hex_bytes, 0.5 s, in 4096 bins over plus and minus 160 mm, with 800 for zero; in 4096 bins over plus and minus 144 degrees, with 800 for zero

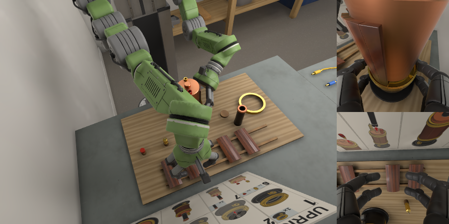R 0 554 192, 0 100 0, -94 0 -35, 49, tips 18 -32 131, 18 33 131, -18 32 131, -18 -32 131. L 6 569 422, -60 47 -64, -73 0 68, 89, tips 18 52 147, 18 -53 146, -18 -48 146, -18 47 146. Base. Camera 620, -11 81 57, 99 13 0

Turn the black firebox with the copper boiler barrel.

8008008008008008009D08008008008008008008008008008008008007FD7E58056C57FB8AA6A4800800800800800800800800800800800800800801801
